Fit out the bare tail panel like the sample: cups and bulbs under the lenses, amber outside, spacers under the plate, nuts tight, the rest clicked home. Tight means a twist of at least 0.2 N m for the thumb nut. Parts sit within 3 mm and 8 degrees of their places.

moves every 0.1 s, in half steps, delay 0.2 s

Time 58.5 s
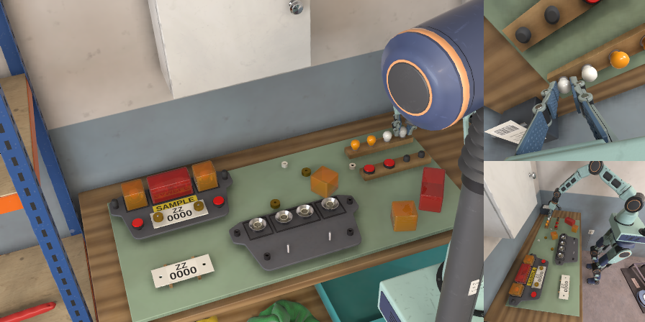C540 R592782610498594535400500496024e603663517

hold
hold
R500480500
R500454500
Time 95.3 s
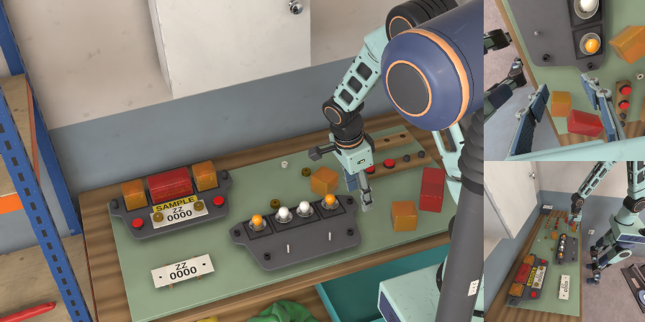C540 R555765527515599504473500596068e567624478

R585520503501530507500
R555524503501520504500
R527526501498510501500
R507518502500504500500
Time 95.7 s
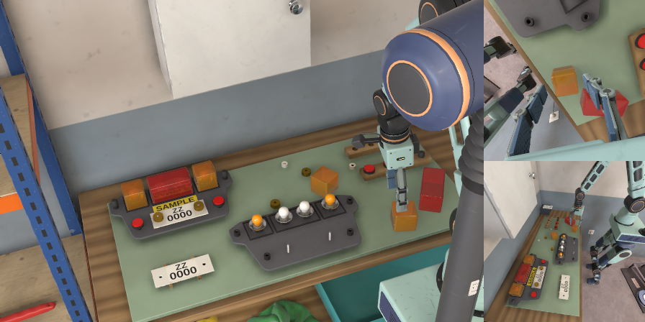C540 R576769528509600500499500600071e577625482

R501510502
hold
hold
hold
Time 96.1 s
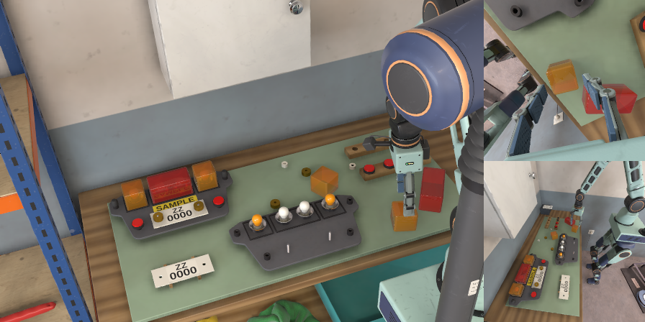C540 R578772528508600500501500600071e577626485

R500520497
R502540496
R502544499
R500538500
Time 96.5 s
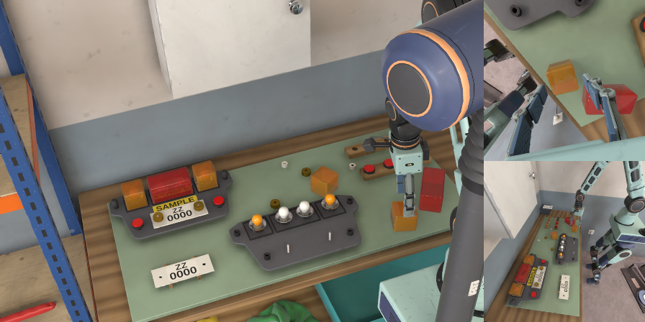C540 R578776528509600500501500600071e576629488

R500526500
R500514500
hold
hold
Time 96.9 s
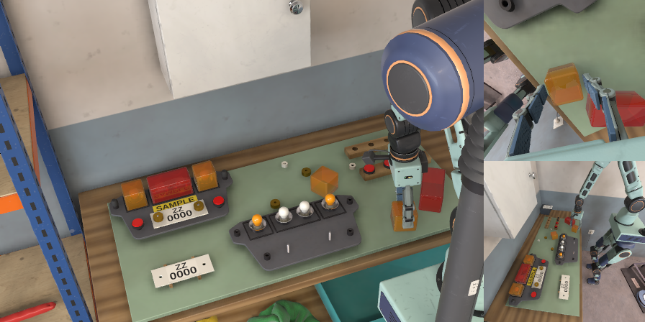C540 R578782528509600500501500600071e575632492

R502500499
hold
hold
hold
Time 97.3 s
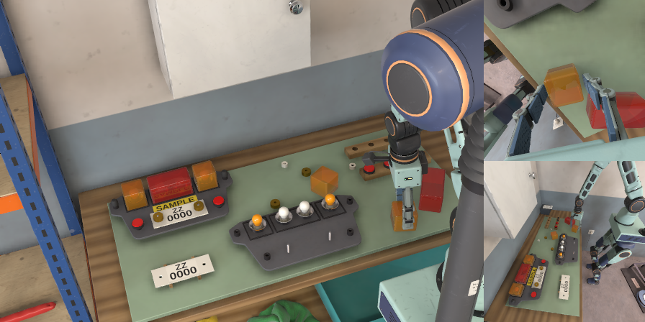C540 R578782528509600500501500600071e575632492

R500500500500500500473
hold
hold
hold
hold
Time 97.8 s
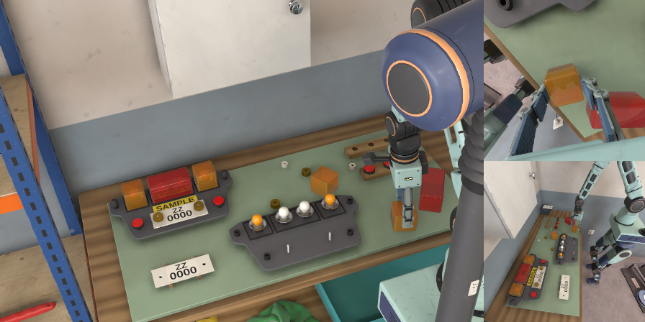C540 R578782528509600500501500600055e575632492

hold
hold
hold
hold
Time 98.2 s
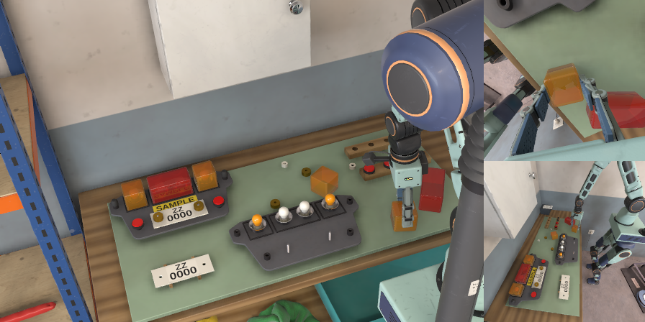C540 R578782528508600500501500600055e575632492

hold
R497472500500498500500
R490442504500494500500
R471426509500490500500
R448424516499486498500
R425440520499484498500
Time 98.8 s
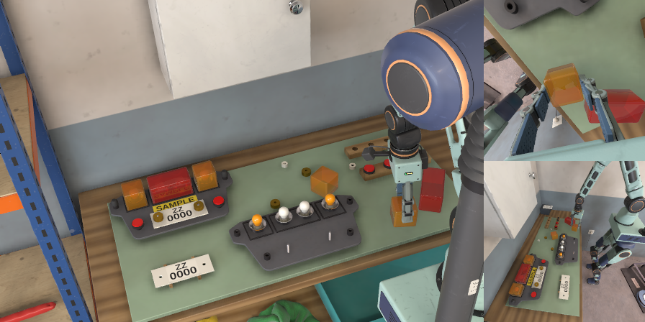C540 R575772529508600501496499600055e576626484

R410460525500482500500
R403478528500482500500
R401488530500484500500
R399496529501484502500e467522520
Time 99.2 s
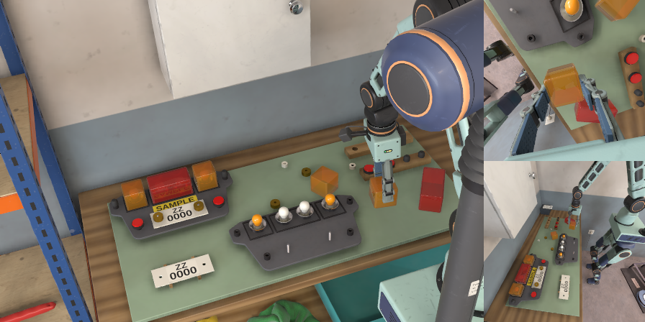C540 R557762534509600501483500599055e570625480

R404506527501484502500
R428524520501486502500
R451542513500490503500
R477540507
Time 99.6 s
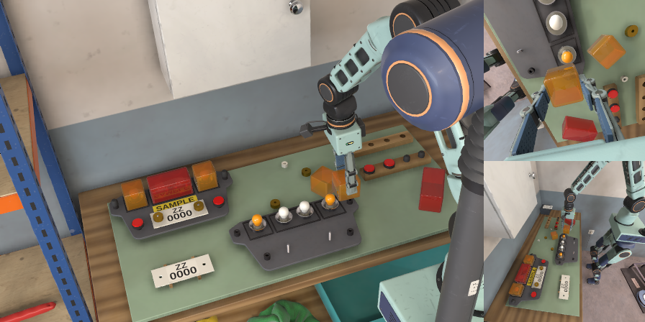C540 R538763539509600502473500596055e562631485

R494530502
R500516500
R502508499
hold
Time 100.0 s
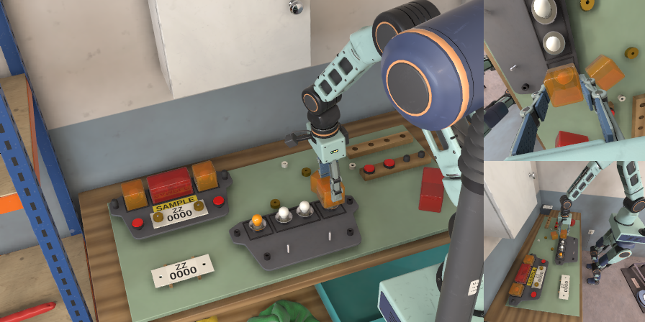C540 R534771540508600502470500595055e559635489

hold
hold
R498512501
R498526501
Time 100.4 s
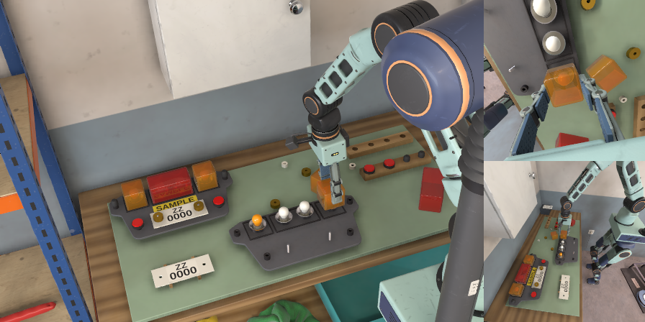C540 R534771540508600503470500596055e559635489

R498526501
R500518500
R500518500
R500522500500498500500
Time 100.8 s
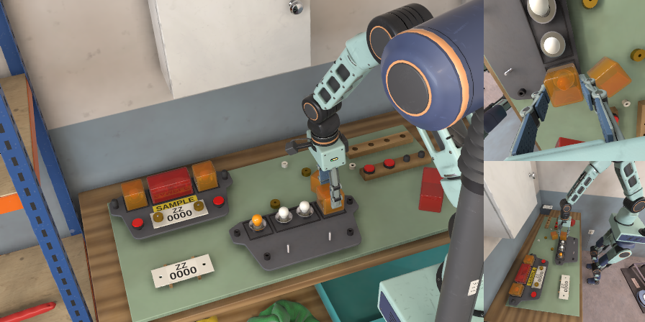C540 R534776540508600502470500596055e557638491

R501522502
R501528502
hold
R501530502
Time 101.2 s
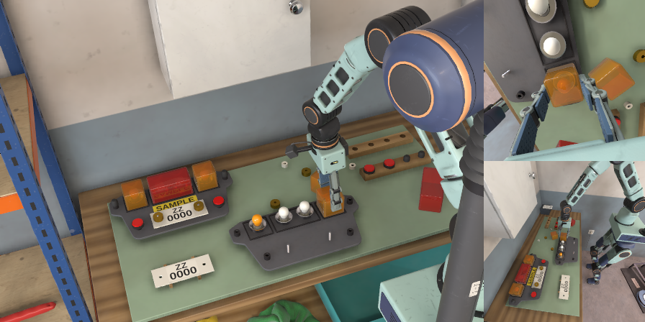C540 R534778540508600503470500596055e556639492

hold
hold
R501512502
R501500502
R501496502
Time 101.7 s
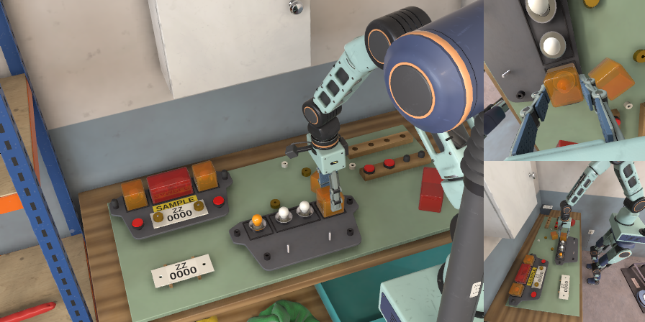C540 R534778540508600503470500596055e556639492

hold
hold
R501496502500498500513
hold
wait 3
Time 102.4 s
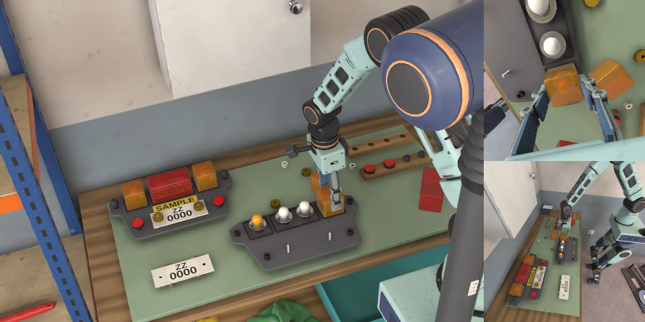C540 R534778540508600503470500595056e556639492

hold
hold
hold
R500480500
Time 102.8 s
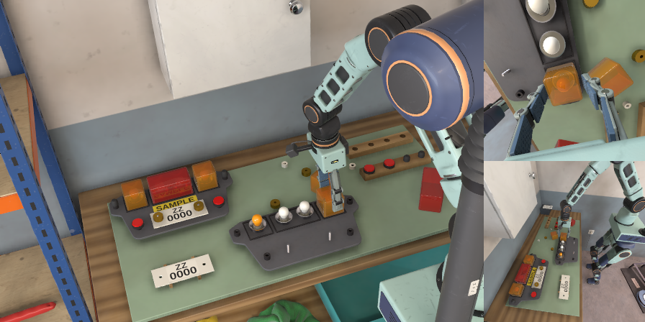C540 R534777540508600503470500595068e557638492

R502458499
R508446501500498500500
R524448503500492500500
R558462508498478501500
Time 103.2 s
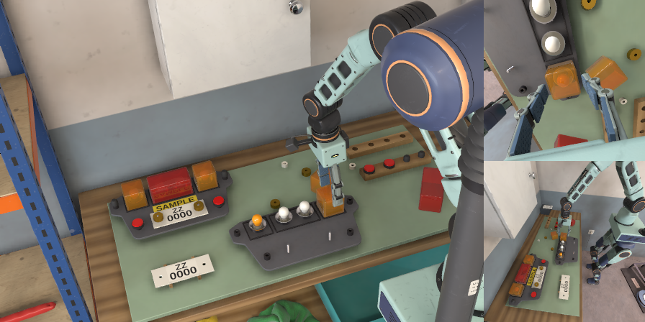C540 R535768540508600503468499595068e559634488

R587478512497464503500
R602492515497458503500e577482507
R602500515497456503503
R604502516497456503500
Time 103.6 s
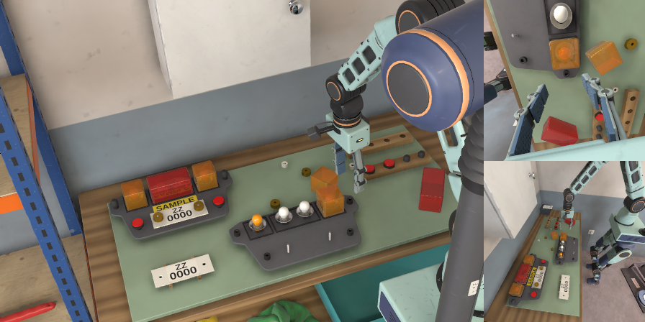C540 R554764543505600504444500583068e572629487

R602504515497458503500
R602504515497458500500
R605506515497456500500
R602508515496458501500
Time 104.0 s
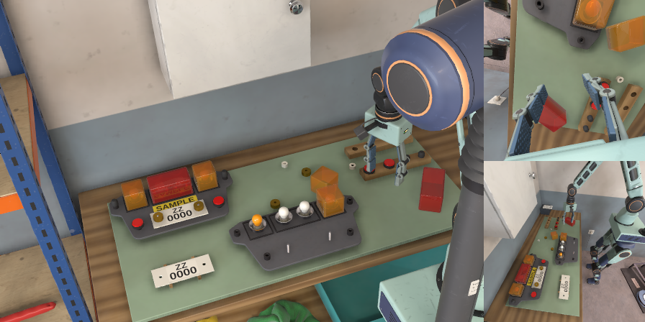C540 R573764546502600503423500564071e588628489

R598512513496458501500
R589518511497462500500
R570522511497470500500e554520514
R541524504497480500500
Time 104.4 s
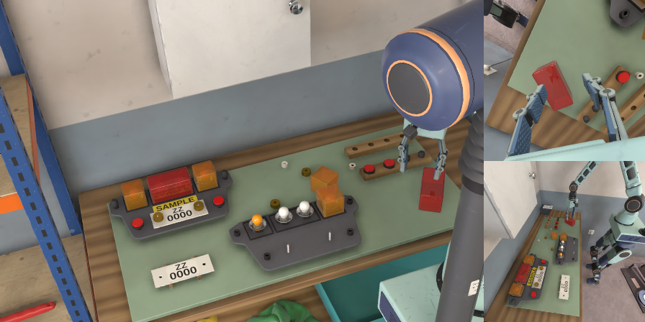C540 R596768550500600500406500535071e602631491

R518524503500490500500
R504516502
R502508499
R500502500
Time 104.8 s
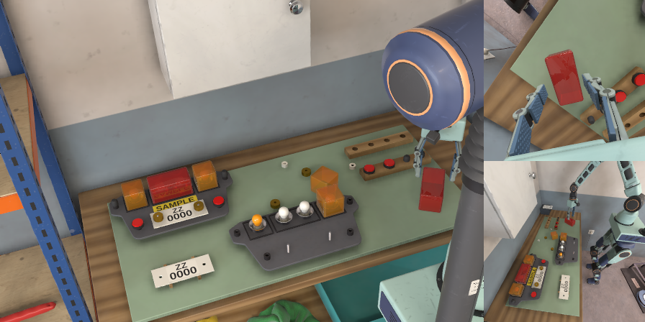C540 R600772550500600500404500528071e608634494

hold
hold
R497520503
R494540502
R494548502
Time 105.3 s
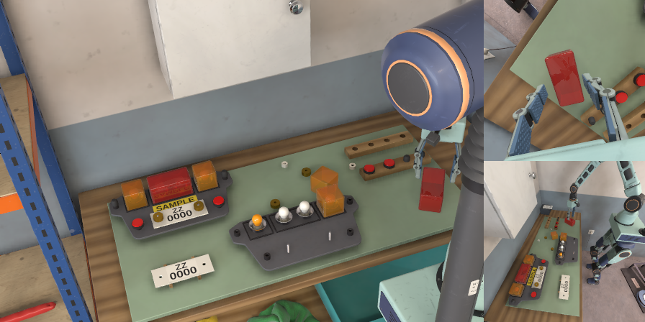C540 R600772550500600500404500528071e607635495

R498540501
R500526500
R500514500
hold
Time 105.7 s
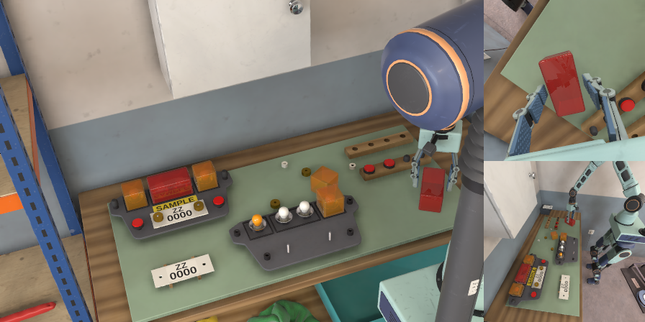C540 R599782551500600500404500528071e607640500

hold
hold
hold
R501500502500500500473
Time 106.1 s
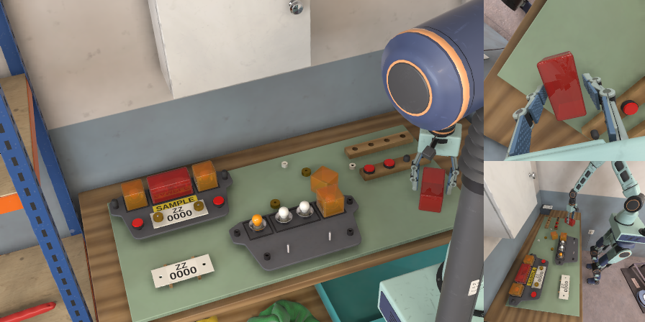C540 R599783551500600500404500528071e607641501

hold
R500500500
hold
hold
hold
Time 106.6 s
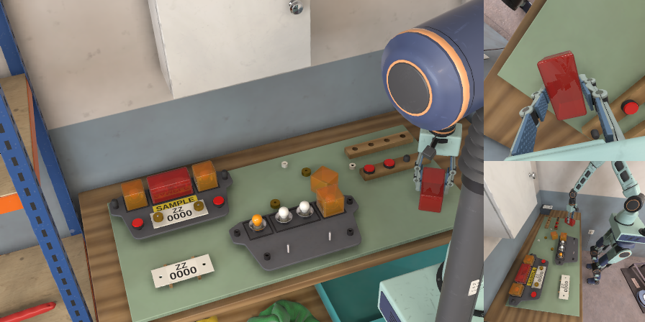C540 R599783551500600500404500528055e607641501

hold
hold
R497472500500504500500
R493440498500510500500
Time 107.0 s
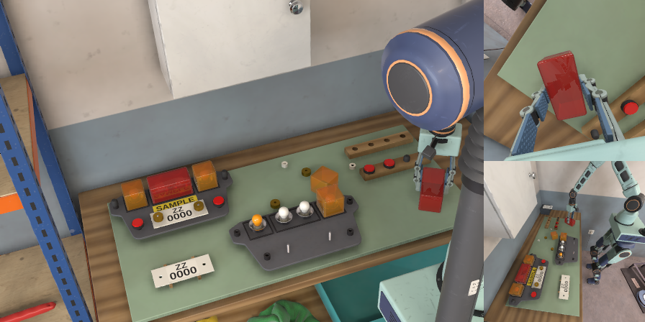C540 R599783551500600500404500528055e607641501

R479418494500518500500
R458412491500526500500
R431428488500528500500
R412450484498528501500
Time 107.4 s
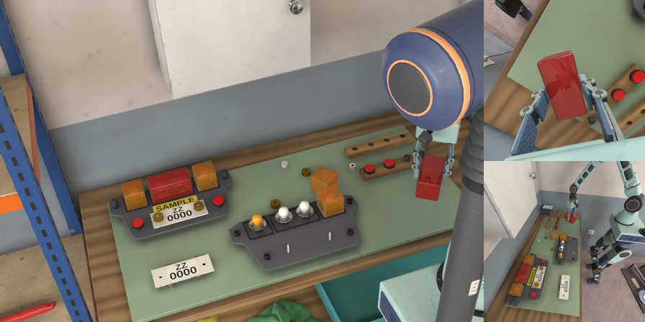C540 R595767550500600501409500541055e602631491

R402472481498528501500
R399488481500528500500e452492491
R396498481500528500500
R394500481500528503500
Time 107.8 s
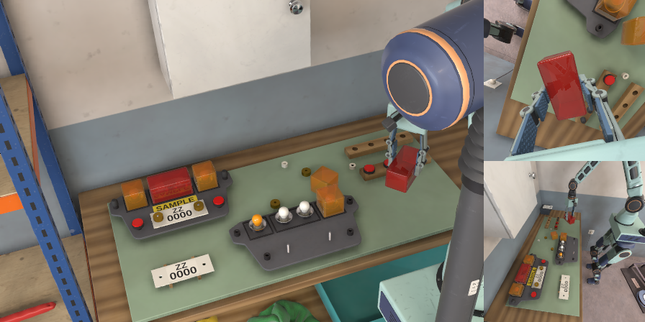C540 R571759545501600500421500561055e591626486

R394500481500530503500
R392500479501530502500
R396500481500528500500
R394500481500530503500
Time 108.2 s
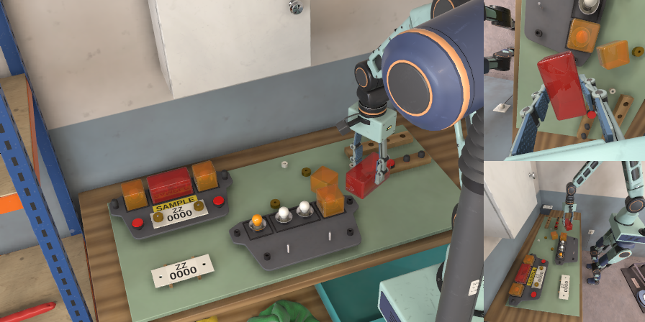C540 R551759541500600500434500576055e579627486

R395500480500530503500
R394500478501528502500
R395506480501528502500
R401516480500528500500e444526506
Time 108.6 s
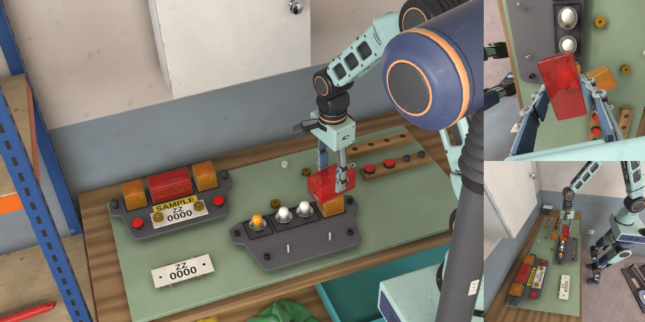C540 R525760536500600500455500589055e566629485

R422532486500524500500
R447546490501516502500
R476544497500508503500
R494534500
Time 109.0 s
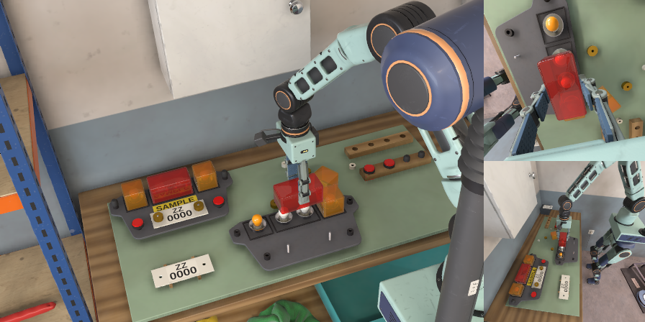C540 R510767533500600500469500595055e554635486

R501518502
R502506499
R502502499
hold
